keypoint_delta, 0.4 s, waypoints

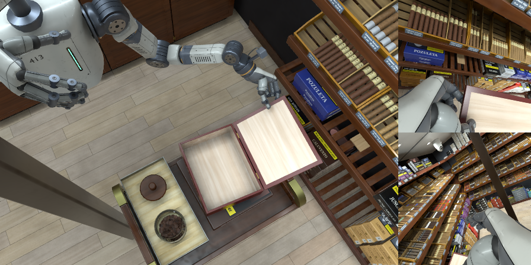R -215 455 312, 87 36 33, 36 -1 -93, 96, tips 15 -12 123, 21 106 124, 4 106 125, -13 107 122, -28 104 102. L 244 973 497, 26 49 -83, -77 -41 -49, 14, tips 16 -27 123, 16 -68 124, 6 -44 72, -10 -40 64, -21 -39 57. Camera 1102, 0 93 37, 100 0 0

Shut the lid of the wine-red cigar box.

R500500500 L473444491475512500518502507t499511502i498484502m500500502r500500502l500500502
